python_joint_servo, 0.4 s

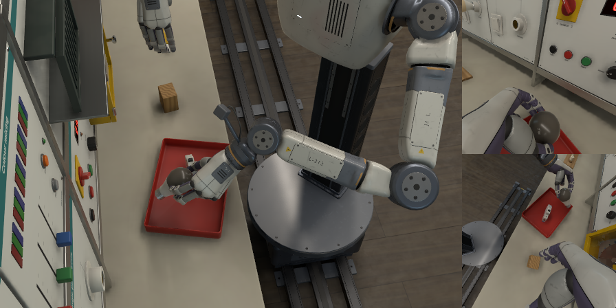R joints 4 140 -17 136 -41 44 157, 291 -326 249, -43 -19 -88, 67 59 -45, 96, tips 15 -12 123, 21 106 124, 4 106 125, -13 107 122, -28 104 102. L joints 48 25 -67 108 16 -60 106, 560 -65 123, 15 -69 -71, -98 -21 0, 50, tips 14 -10 124, 24 -74 125, 6 -74 125, -11 -43 56, -22 -42 51. Torso joints 740. Base. Camera 1072 468 1225, -47 -36 -81, -61 79 0
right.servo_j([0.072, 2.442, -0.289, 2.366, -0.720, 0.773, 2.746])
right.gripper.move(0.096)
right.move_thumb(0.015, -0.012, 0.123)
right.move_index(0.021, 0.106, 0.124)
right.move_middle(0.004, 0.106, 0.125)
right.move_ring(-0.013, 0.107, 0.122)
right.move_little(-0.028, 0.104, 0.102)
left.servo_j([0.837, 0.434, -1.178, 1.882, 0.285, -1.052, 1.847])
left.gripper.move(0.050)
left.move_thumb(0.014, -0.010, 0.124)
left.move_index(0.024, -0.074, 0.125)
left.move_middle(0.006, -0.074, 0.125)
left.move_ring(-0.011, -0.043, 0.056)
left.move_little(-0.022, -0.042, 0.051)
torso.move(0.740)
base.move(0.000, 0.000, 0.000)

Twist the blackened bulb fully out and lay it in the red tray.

right.servo_j([0.071, 2.441, -0.290, 2.366, -0.721, 0.773, 2.746])
left.servo_j([0.828, 0.431, -1.186, 1.865, 0.269, -1.032, 1.846])
left.gripper.move(0.035)
left.move_thumb(0.015, -0.031, 0.122)
left.move_index(0.023, -0.064, 0.123)
left.move_middle(0.006, -0.065, 0.122)
